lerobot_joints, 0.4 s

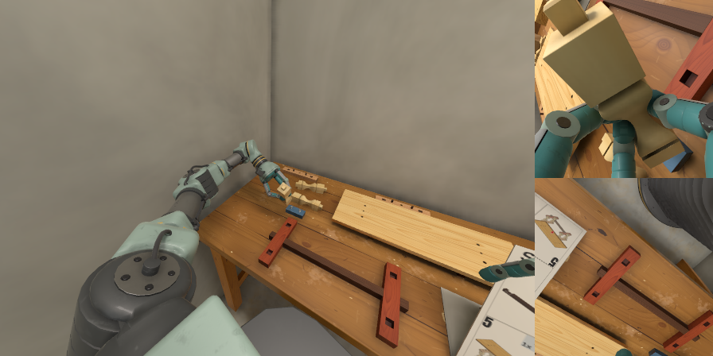R joints 112 35 -73 120 -107 132 112, 352 -136 326, 0 0 -100, -37 93 0, 142, tips 0 -82 147, 71 41 147, -71 41 147. L joints 59 56 -47 52 -95 122 109, 523 384 136, 4 -87 -50, -91 18 -39, 7, tips 0 24 146, 5 -3 146, -5 -3 146. Torso joints 330. Base. Head 45 35. Camera 89 64 582, 58 58 -57, 70 -71 0
{"right_j1.pos": 111.8, "right_j2.pos": 35.1, "right_j3.pos": -73.5, "right_j4.pos": 120.3, "right_j5.pos": -107.4, "right_j6.pos": 131.9, "right_j7.pos": 111.9, "right_grip.pos": 100, "right_thumb_x.pos": 0.0, "right_thumb_y.pos": -81.8, "right_thumb_z.pos": 146.7, "right_index_x.pos": 70.7, "right_index_y.pos": 40.8, "right_index_z.pos": 146.7, "right_middle_x.pos": -70.7, "right_middle_y.pos": 40.8, "right_middle_z.pos": 146.7, "left_j1.pos": 59.2, "left_j2.pos": 55.9, "left_j3.pos": -47.0, "left_j4.pos": 51.5, "left_j5.pos": -95.2, "left_j6.pos": 122.1, "left_j7.pos": 108.9, "left_grip.pos": 5, "left_thumb_x.pos": 0.0, "left_thumb_y.pos": 23.7, "left_thumb_z.pos": 145.8, "left_index_x.pos": 5.0, "left_index_y.pos": -2.9, "left_index_z.pos": 145.6, "left_middle_x.pos": -4.7, "left_middle_y.pos": -2.7, "left_middle_z.pos": 145.7, "t1.pos": 329.9, "forward.pos": 0.0, "left.pos": 0.0, "turn_left.pos": 0.0, "pan.pos": 44.6, "tilt.pos": 34.7}

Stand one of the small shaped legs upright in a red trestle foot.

{"right_j1.pos": 111.8, "right_j2.pos": 35.1, "right_j3.pos": -73.5, "right_j4.pos": 120.3, "right_j5.pos": -107.4, "right_j6.pos": 131.9, "right_j7.pos": 111.9, "right_grip.pos": 100, "right_thumb_x.pos": 0.0, "right_thumb_y.pos": -81.8, "right_thumb_z.pos": 146.7, "right_index_x.pos": 70.7, "right_index_y.pos": 40.8, "right_index_z.pos": 146.8, "right_middle_x.pos": -70.7, "right_middle_y.pos": 40.8, "right_middle_z.pos": 146.8, "left_j1.pos": 44.9, "left_j2.pos": 56.1, "left_j3.pos": -37.4, "left_j4.pos": 60.0, "left_j5.pos": -80.7, "left_j6.pos": 115.7, "left_j7.pos": 138.8, "left_grip.pos": 16, "left_thumb_x.pos": 0.0, "left_thumb_y.pos": -2.4, "left_thumb_z.pos": 132.1, "left_index_x.pos": -23.9, "left_index_y.pos": 13.2, "left_index_z.pos": 119.6, "left_middle_x.pos": 24.0, "left_middle_y.pos": 13.9, "left_middle_z.pos": 118.2, "t1.pos": 329.9, "forward.pos": 0.0, "left.pos": -0.1, "turn_left.pos": 0.0, "pan.pos": 44.6, "tilt.pos": 34.7}
